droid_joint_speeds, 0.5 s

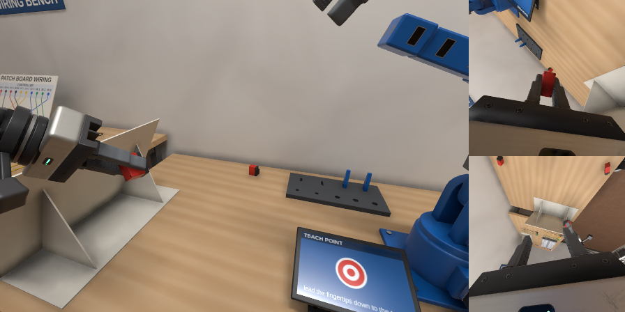R joints 143 48 -91 78 129 -92 -40, 424 -193 499, 40 51 -76, -91 17 -37, 62. L joints 129 58 -115 116 -59 35 36, 462 97 273, 41 -71 -57, 37 70 -61, 19. Torso joints 230. Base. Head -10 25. Camera 131 -16 436, 89 -16 -42, -17 -98 0

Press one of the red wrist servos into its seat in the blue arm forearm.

[0.00, 0.00, 0.00, 0.00, 0.00, 0.00, 0.00, 0.44, 0.00, 0.00, 0.00, 0.00, 0.00, 0.00, 0.00, 0.92, 0.000, 0.000, 0.000, -0.194, 0.00, 0.00]
